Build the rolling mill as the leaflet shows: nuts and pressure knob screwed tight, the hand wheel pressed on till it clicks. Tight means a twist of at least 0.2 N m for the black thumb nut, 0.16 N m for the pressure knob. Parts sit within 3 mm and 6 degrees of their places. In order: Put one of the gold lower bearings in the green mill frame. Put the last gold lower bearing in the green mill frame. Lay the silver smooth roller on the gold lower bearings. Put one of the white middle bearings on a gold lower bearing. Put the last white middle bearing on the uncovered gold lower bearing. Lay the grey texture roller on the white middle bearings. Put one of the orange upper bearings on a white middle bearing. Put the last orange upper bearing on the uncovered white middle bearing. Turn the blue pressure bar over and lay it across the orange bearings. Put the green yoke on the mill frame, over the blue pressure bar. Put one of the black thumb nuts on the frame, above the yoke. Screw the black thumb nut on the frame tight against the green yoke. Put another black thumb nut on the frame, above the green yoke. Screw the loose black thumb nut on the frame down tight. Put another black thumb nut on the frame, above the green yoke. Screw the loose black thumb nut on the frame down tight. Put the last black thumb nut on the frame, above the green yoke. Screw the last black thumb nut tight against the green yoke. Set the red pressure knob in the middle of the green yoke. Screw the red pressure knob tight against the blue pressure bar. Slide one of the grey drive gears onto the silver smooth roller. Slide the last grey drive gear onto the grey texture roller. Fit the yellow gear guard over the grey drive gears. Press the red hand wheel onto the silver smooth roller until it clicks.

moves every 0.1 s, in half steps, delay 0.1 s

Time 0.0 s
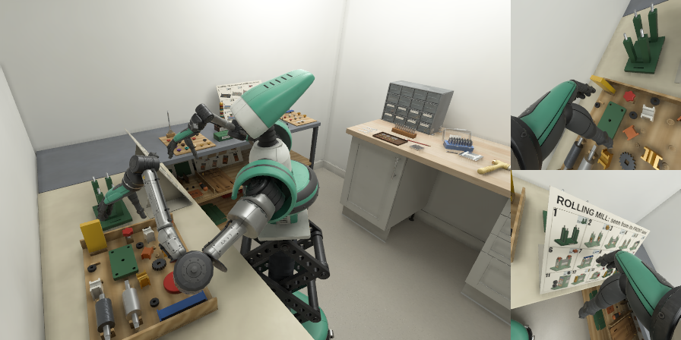C529 R424640539500600500400500506096t515488623i521606624m504606625r487607622l472604602e480633606 L399644440500600500600500493096t515512623i521394624m504394625r487393622l472396602e465641380

hold
R500496500 L500494500
R502486500e505480503 L502484500e501492504
R502472500e511460505 L502472500e505480505
R502458499500500502500e516446504 L502460499500500502500e509466506
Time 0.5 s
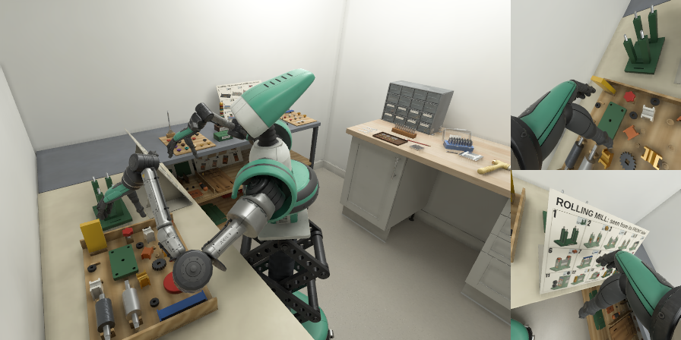C529 R424638539500600500400500506096t515488623i521606624m504606625r487607622l472604602e480632606 L399642440500600500600500492096t515512623i521394624m504394625r487393622l472396602e464641380

R504452499e514444501 L504454499e506462508
R502444500e510442500 L502444500e501458511
R500448502e509446498 L500448500e501458511
R498454500e511448499 L498454500e504458507
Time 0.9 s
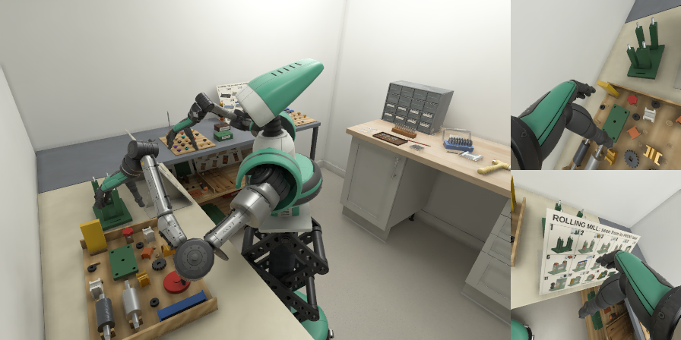C529 R424627539500600500400500506096t515488623i521606624m504606625r487607622l472604602e482620606 L399631440499600500600501492096t515512623i521394624m504394625r487393622l472396602e465633382

R500460500e511450499 L500460500e507458506
R502458500e510452500 L500458500e507458504
R502460500e510454500 L502460500e507460504
R500458500e508454500 L501460502e505460505
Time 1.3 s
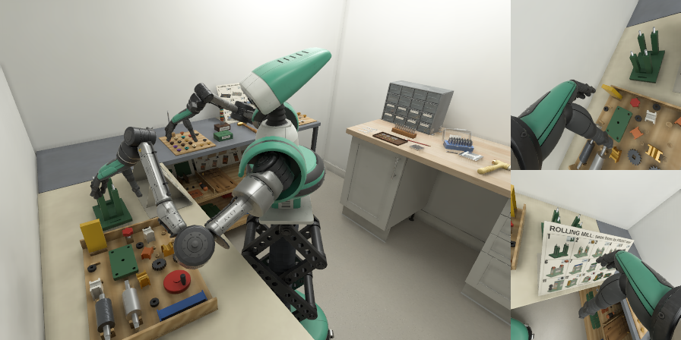C529 R424618539500600500400500506096t515488623i521606624m504606625r487607622l472604602e484610606 L399622440499600500600501493096t515512623i521394624m504394625r487393622l472396602e466624384

R498462500e508454500 L500462502e505462505
R498460500e506454500 L498460500e505460505
R500458502e506454500 L499460498e505460503
R500462500e506458500 L500462500e505462503
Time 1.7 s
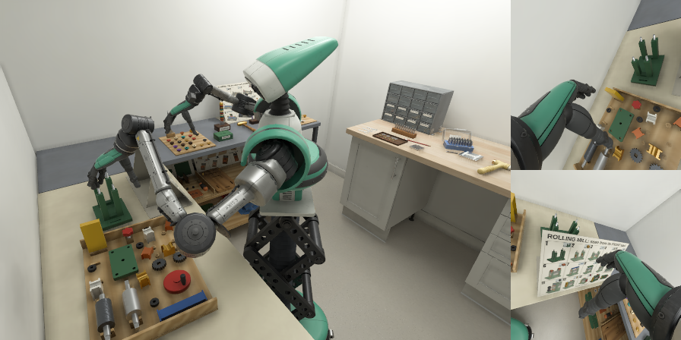C529 R424610539500600500400500506096t515488623i521606624m504606625r487607622l472604602e486600606 L399613440499600500600500493096t515512623i521394624m504394625r487393622l472396602e467615385

R500462500e506458500 L502462500e505464505
R500460500e504454499 L500460500e503462505
R500462500e504456499 L500462500500500498500e503464505
R500462500e504458499 L500464500e502464507
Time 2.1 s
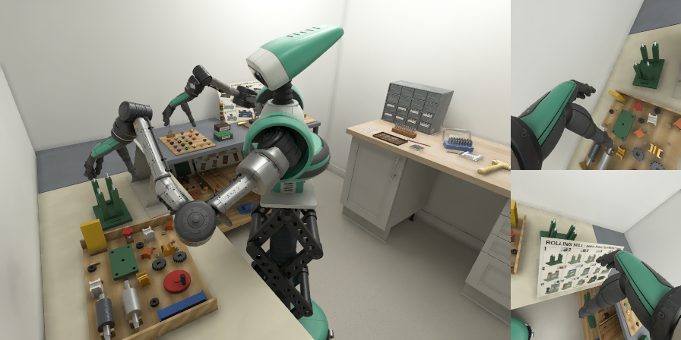C529 R424602539500600500400500506096t515488623i521606624m504606625r487607622l472604602e487591606 L399605440499600500600501493096t515512623i521394624m504394625r487393622l472396602e468607386

R500462500e506454500 L500462500e505462505
R500468500e508454502 L498468500e508464502
R500480500e508466502 L500480500e505476503
R500492500e504484501 Le503494505
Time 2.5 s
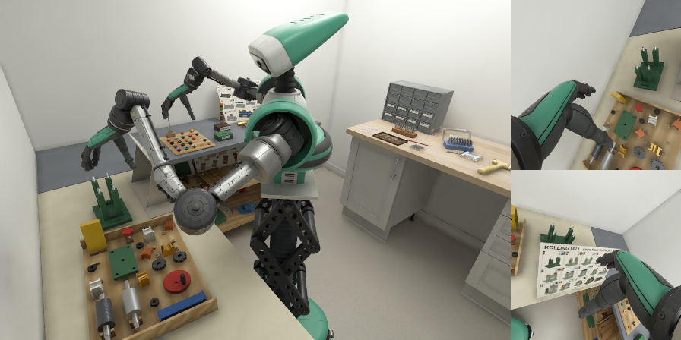C529 R424594539500600500400500506096t515488623i521606624m504606625r487607622l472604602e488581606 L399598440500600500600500493096t515512623i521394624m504394625r487393622l472396602e469599387

hold
hold
hold
R500496500 L500496500
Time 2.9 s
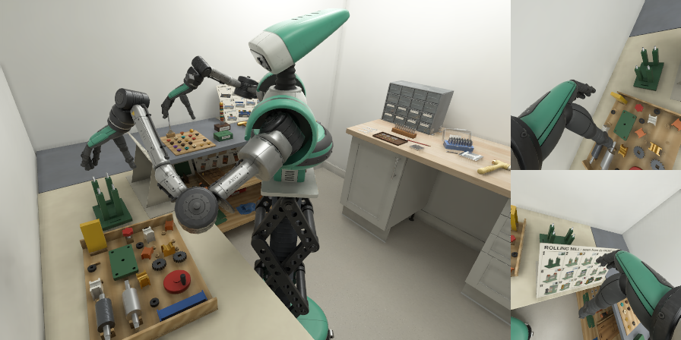C529 R424594539500600500400500506096t515488623i521606624m504606625r487607622l472604602e489579606 L399598440500600500600500493096t515512623i521394624m504394625r487393622l472396602e469599387

hold
B499500504
B498499512
B496498522
B494497531
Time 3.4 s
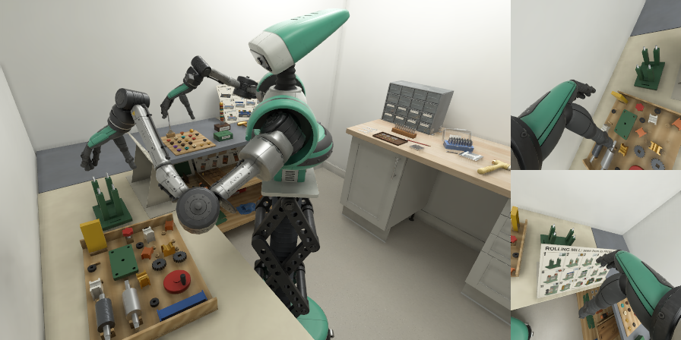C529 R423594538500600500400500504096t515488623i521606624m504606625r487607622l472604602e487579605 L400598439500600500600500494096t515512623i521394624m504394625r487393622l472396602e471599387

B492497540
B491496549
B489495557
B488494563
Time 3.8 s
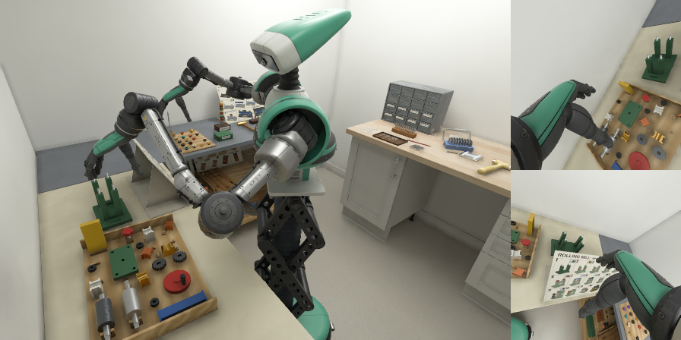C529 R422594527500600500400500493096t515488623i521606624m504606625r487607622l472604602e478579602 L409598426500600500600500505096t515512623i521394624m504394625r487393622l472396602e486599382

B487493569
B486493575
B485493579
B484492582
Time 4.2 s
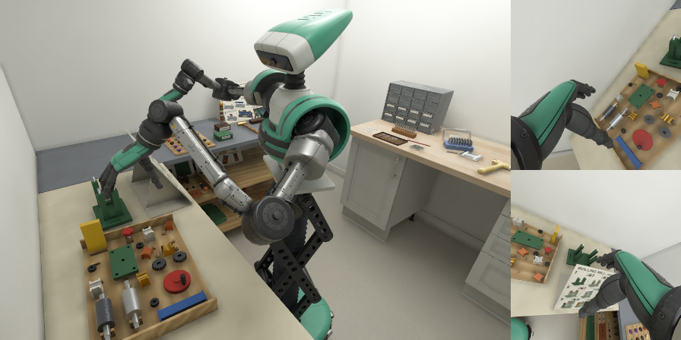C529 R421594508500600500404500473096t515488623i521606624m504606625r487607622l472604602e461579592 L429598407500600500597500525096t515512623i521394624m504394625r487393622l472396602e513599379

B484492584
B484492585
B485492584
B485492583
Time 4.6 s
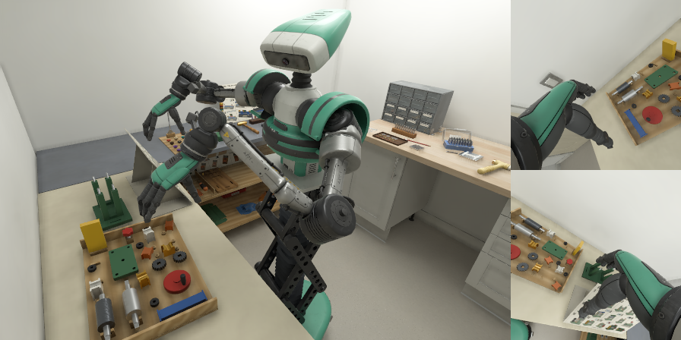C529 R427594486500600500413500451096t515488623i521606624m504606625r487607622l472604602e445579577 L459598389500600500588500548096t515512623i521394624m504394625r487393622l472396602e546599382

B485493580
B485493576
B486493571
B488494565
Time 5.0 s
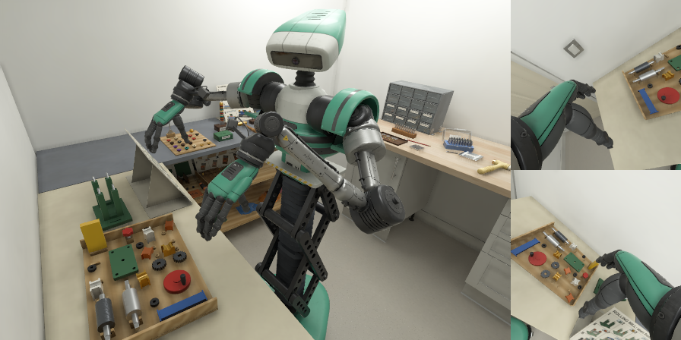C529 R436594466500600500427500432096t515488623i521606624m504606625r487607622l472604602e433579559 L490598379500600500575500567096t515512623i521394624m504394625r487393622l472396602e577599393

B489495558
B490495551
B492496543
B494497534
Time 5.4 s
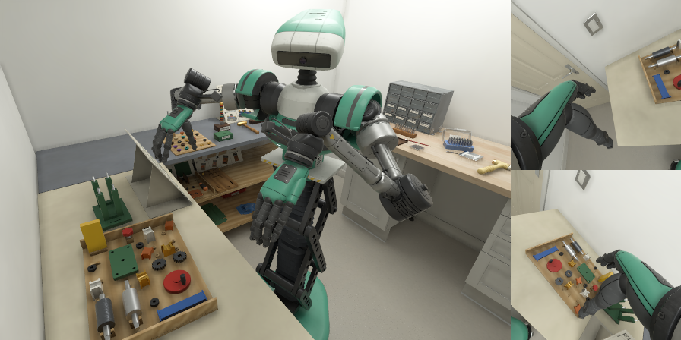C529 R446594453500600500440500420096t515488623i521606624m504606625r487607622l472604602e427579544 L514598377500600500562500579096t515512623i521394624m504394625r487393622l472396602e597599406

B496498524
B497499514
hold
hold
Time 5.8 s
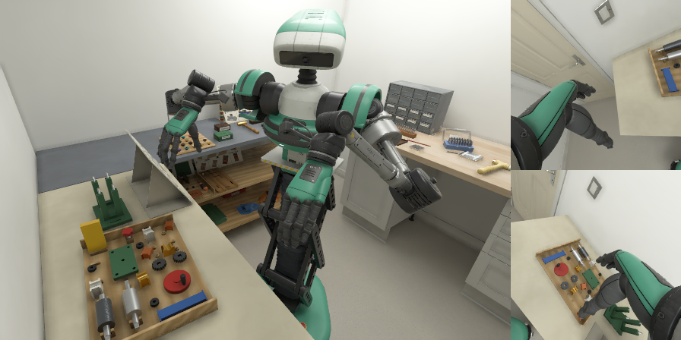C529 R451594448500600500446500416096t515488623i521606624m504606625r487607622l472604602e425579537 L525598377500600500556500583096t515512623i521394624m504394625r487393622l472396602e605599412

hold
hold
E489504
E464512
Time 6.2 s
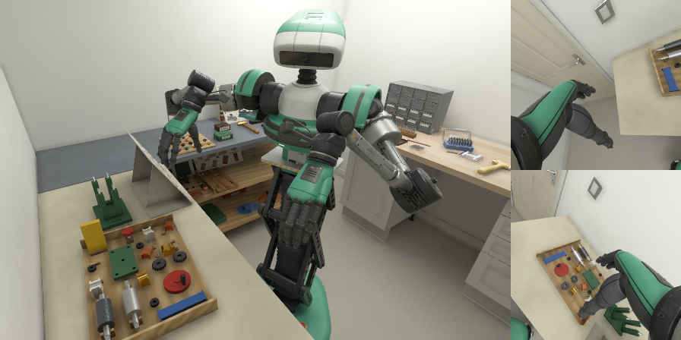C529 R451594447500600500446500416096t515488623i521606624m504606625r487607622l472604602e425579537 L525598377500600500555500583096t515512623i521394624m504394625r487393622l472396602e606599412

E429523
E397533
E375540
E369542
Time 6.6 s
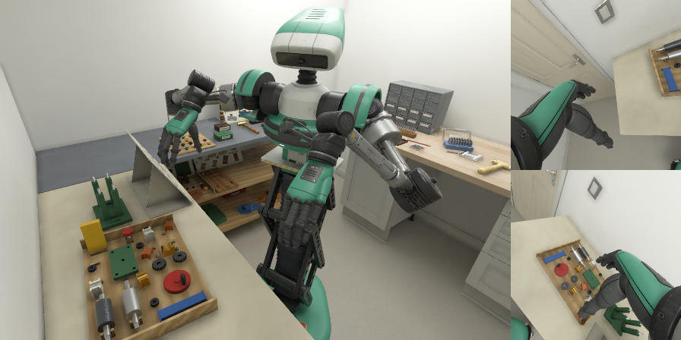C529 R451594447500600500446500416096t515488623i521606624m504606625r487607622l472604602e425579537 L525598377500600500556500583096t515512623i521394624m504394625r487393622l472396602e606599412

E379539
E405531
E441519
hold
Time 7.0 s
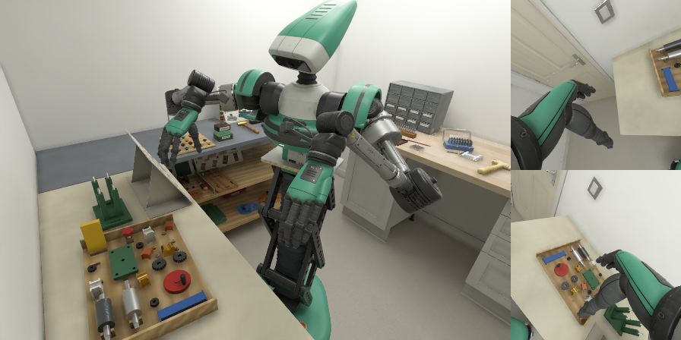C529 R451594447500600500446500416096t515488623i521606624m504606625r487607622l472604602e425579537 L525598377500600500556500583096t515512623i521394624m504394625r487393622l472396602e606599412

hold
hold
hold
hold
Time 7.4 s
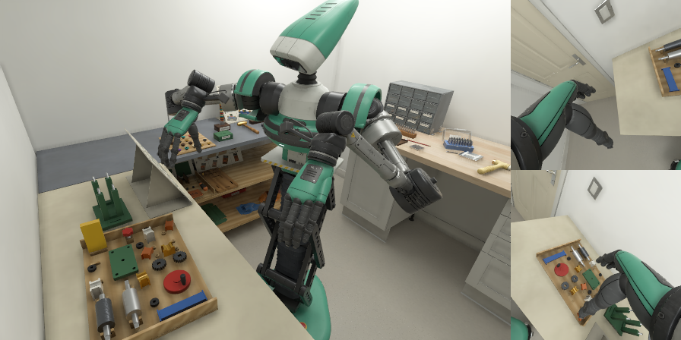C529 R451594447500600500446500416096t515488623i521606624m504606625r487607622l472604602e425579537 L525598377500600500556500583096t515512623i521394624m504394625r487393622l472396602e606599412

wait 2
R503500499499500497500
R512504495497500492500
R521510488497502483500
R533512483495502473500e499502502
R544514479493504463500e499498502
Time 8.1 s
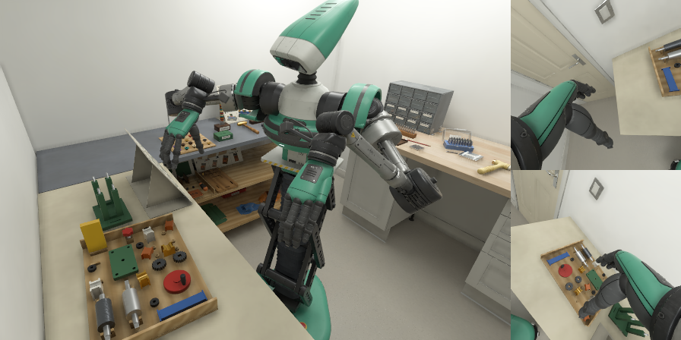C529 R454595446506600499446502416096t515488623i521606624m504606625r487607622l472604602e425580536 L525598377500600500556500583096t515512623i521394624m504394625r487393622l472396602e606599412

R554514475492506452500e499502506
R565512472491510440500e501508503
R573502469492514429500e501508503
R578496467496520418500e502510501
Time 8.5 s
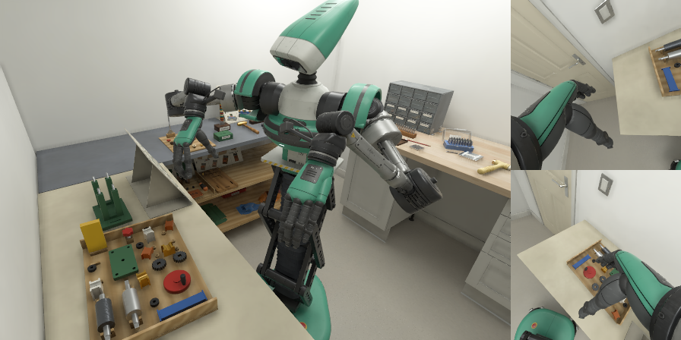C529 R466598441538592493445517418096t515488623i521606624m504606625r487607622l472604602e425581536 L525598377500600500556500583096t515512623i521394624m504394625r487393622l472396602e606599412

R578484463499526406500e502512501
R571468459503532397500e503508499
R555454456510538389500e502512505
R534442450517544379500e503514504
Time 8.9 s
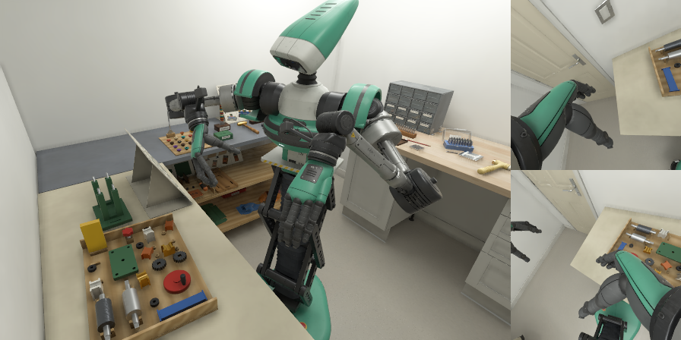C529 R484593433584551482453551428096t515488623i521606624m504606625r487607622l472604602e425583536 L525598377500600500556500583096t515512623i521394624m504394625r487393622l472396602e606599412

R507436441525550372500e503516504
R473440433533554365500e503516504
R439448430538558358500e502512505
R410466434542560354500e502508505
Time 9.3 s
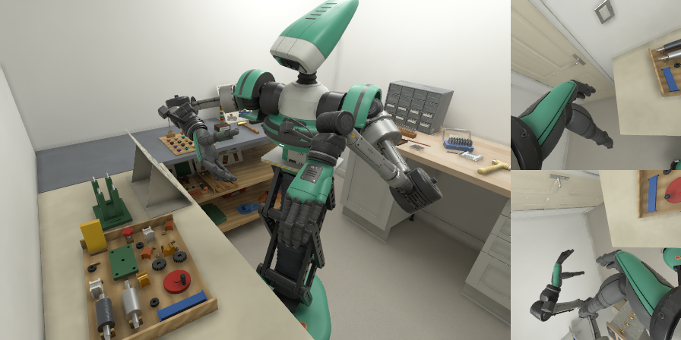C529 R487577420584476452497587451096t515488623i521606624m504606625r487607622l472604602e426586536 L525598377500600500556500583096t515512623i521394624m504394625r487393622l472396602e606599412

R396488445545556353500e501508512
R392506461545550357500e501502512
R398522477543546363500e500498513
R408536488538542367500e498496513
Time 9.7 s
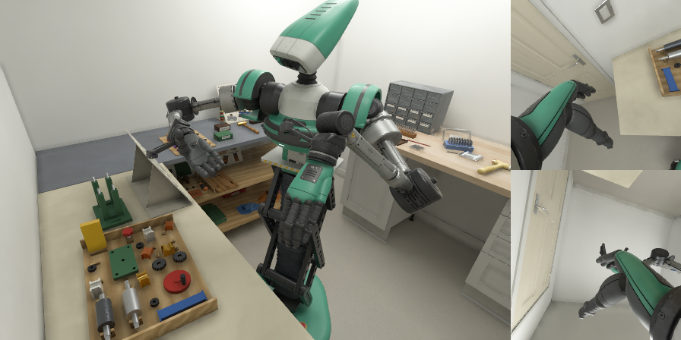C529 R465572406509447416568565466096t515488623i521606624m504606625r487607622l472604602e426587538 L525598377500600500556500583096t515512623i521394624m504394625r487393622l472396602e606599412

R416550499535540370500e498494513
R422560509530540374500e499492511
R429570517527542380500e499490511
R441576525522546386500e499494511
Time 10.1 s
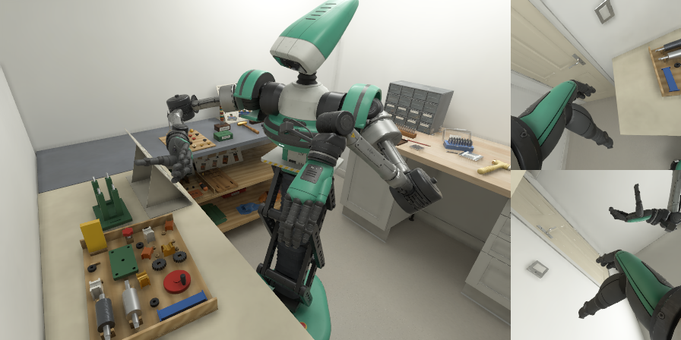C529 R444584405451494413587498451096t515488623i521606624m504606625r487607622l472604602e426586540 L525598377500600500556500583096t515512623i521394624m504394625r487393622l472396602e606599412

R449578531520548392500e499496511
R458578535516548399500e499494511
R465576541513548409500e500494509
R472572544511548419500e500492509
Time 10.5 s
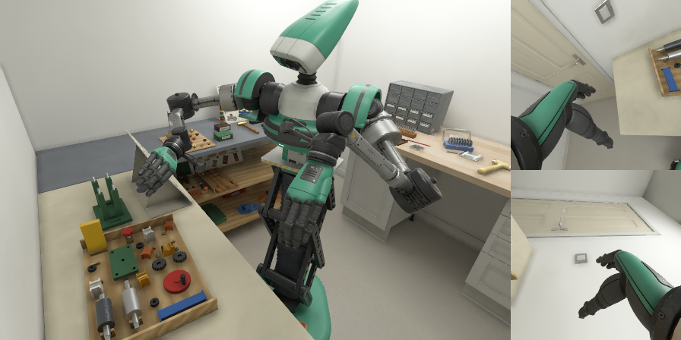C529 R432603411443552436543453423096t515488623i521606624m504606625r487607622l472604602e426584543 L525598377500600500556500583096t515512623i521394624m504394625r487393622l472396602e606599412

R481568544509548427500e499494511
R486560542508546437500e499496506
R490552539508542446500e499498506
R491542536508536457500e500498504
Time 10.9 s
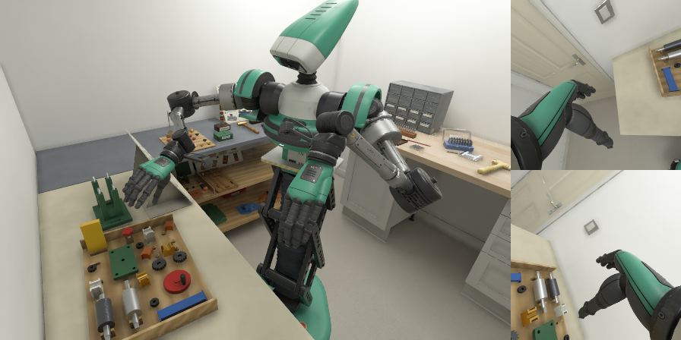C529 R428619421462583458487450414096t515488623i521606624m504606625r487607622l472604602e426583545 L525598377500600500556500583096t515512623i521394624m504394625r487393622l472396602e606599412

R495534533506532465500e500496504
R498528528504526473500e500496504
R499520520503518481500
R499512511503512488500
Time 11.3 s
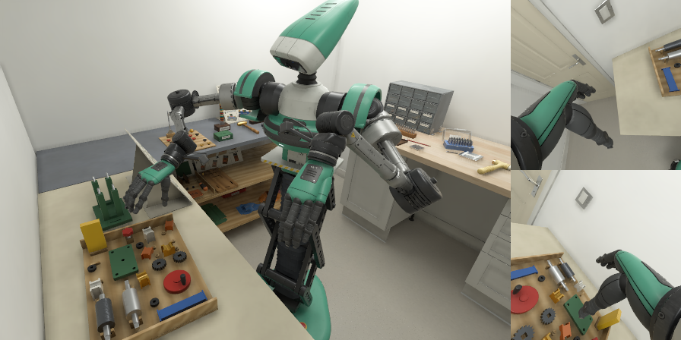C529 R427627429478592469455462419096t515488623i521606624m504606625r487607622l472604602e426583546 L525598377500600500556500583096t515512623i521394624m504394625r487393622l472396602e606599412

hold
hold
hold
hold
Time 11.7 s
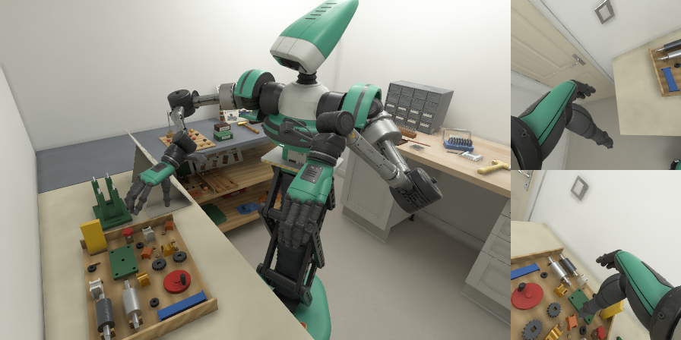C529 R427629430481594472449466421096t515488623i521606624m504606625r487607622l472604602e426583546 L525598377500600500556500583096t515512623i521394624m504394625r487393622l472396602e606599412

hold
R502498501
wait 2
R500518504502526496500t500501500i500499500m500499500r500499500l500499500
R500538509506552492500t500506501i500494501m500493500r500493500l500495503
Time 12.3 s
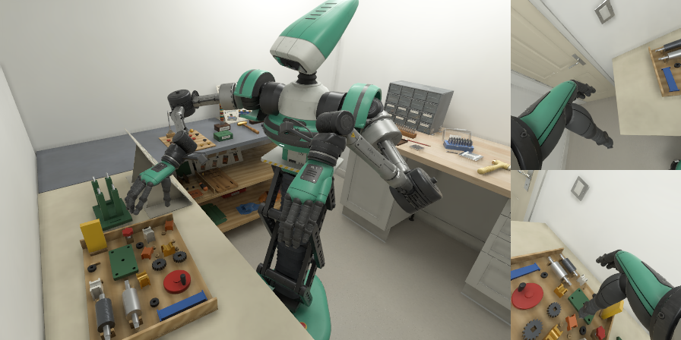C529 R427628430481594472449466421096t515488623i521606624m504606625r487607622l472604602e426583546 L525598377500600500556500583096t515512623i521394624m504394625r487393622l472396602e606599412

R499550511507564490500t500511501i500489501m500488500r500488500l500492504
R499550511506566492500t500515501i500486501m500488500r500488500e511536427
R498552513507570490500t500513500i500488500m500488500r500488500l501493503e515534423
R497554514505574489500t500512500i500489500m500488500r500488500l501493503e522538424
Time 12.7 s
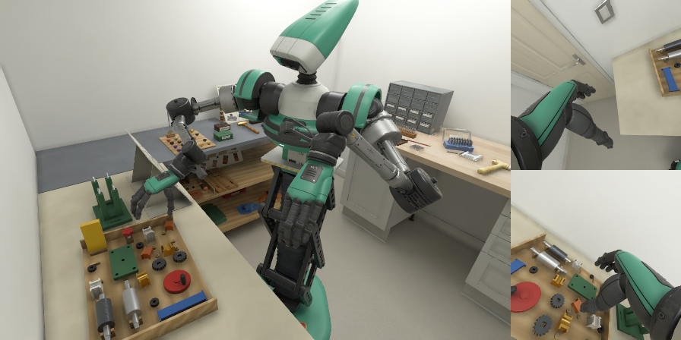C529 R427637433478596484419473448080t515499624i521594626m504595625r488595622l472597606e427590534 L525598377500600500556500583096t515512623i521394624m504394625r487393622l472396602e606599412

R497554514503572488500t500513500i500489500m500488500r500488500l500489503e526538428
R497552514503570488500t500512500i500488500m500488500r500488500l500486502
R497552514502570487500t500505500i500498500m500499500r500495500l500491500
R497550516499570488500t501518497i500492499m500496499r500495500l500494499
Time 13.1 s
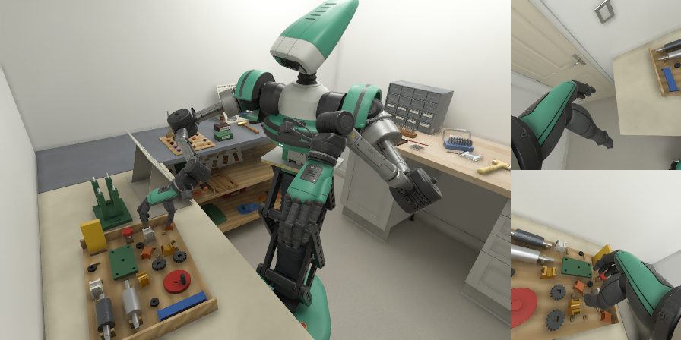C529 R426649436482598497402482494050t515515624i521579626m504580625r488580622l472584610e432597520 L525598377500600500556500583096t515512623i521394624m504394625r487393622l472396602e606599412

R497552516499570488500t500501500i500497500m500496500l500500499
R496554518497572488500t500507499i500493499m500495500l500498500
R496552518496570489500t499494501i500501500e533526465
R496550518495566491500e528520469
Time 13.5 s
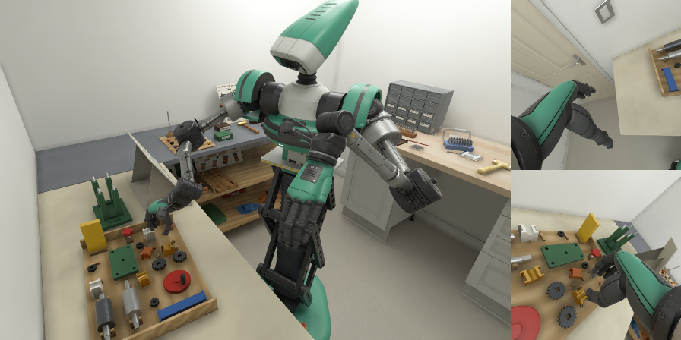C529 R425660439492600503411491544036t515523624i521573625m504575625r488575622l473579609e439605511 L525598377500600500556500583096t515512623i521394624m504394625r487393622l472396602e606599412

R497546516493564492500e526518475
R497544514492558494500e525516481
R497528510495538496500t500499500e515510487
hold
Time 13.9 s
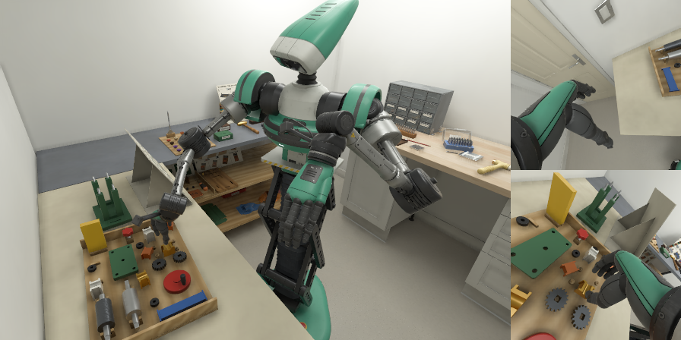C529 R425670442499600500440499580040t515520624i521575625m504575625r488575622l473577609e445609505 L525598377500600500556500583096t515512623i521394624m504394625r487393622l472396602e606599412

hold
hold
hold
hold
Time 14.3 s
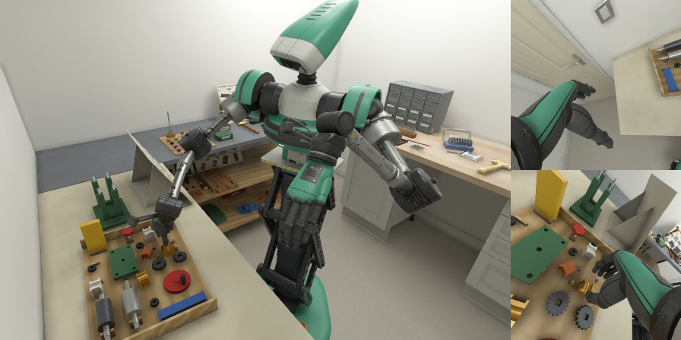C529 R425671443500600500445500584041t515519624i521575625m504575625r488575622l473577609e446610505 L525598377500600500556500583096t515512623i521394624m504394625r487393622l472396602e606599412

R506514501
R513530502502498501500
R510542503
R504544502500498500500
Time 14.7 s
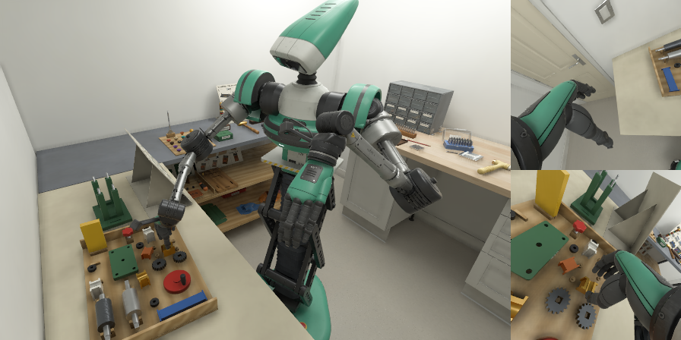C529 R426675443500600501444499583041t515519624i521575625m504575625r488575622l473577609e447611504 L525598377500600500556500583096t515512623i521394624m504394625r487393622l472396602e606599412

R502538501
R500528500
R499514502
hold
